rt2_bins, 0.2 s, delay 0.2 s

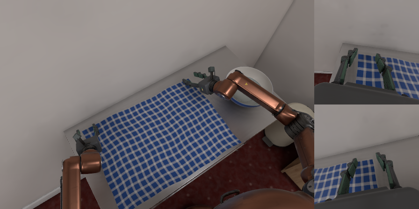R 780 -353 62, 82 4 -57, 5 -100 0, 70. L 805 265 60, 81 -12 -58, -15 -99 0, 67. Camera 269 210 1088, 40 -27 -88, -54 -84 1

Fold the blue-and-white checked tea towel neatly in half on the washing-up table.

0 131 135 117 127 129 129 173 131 124 117 128 127 128 174
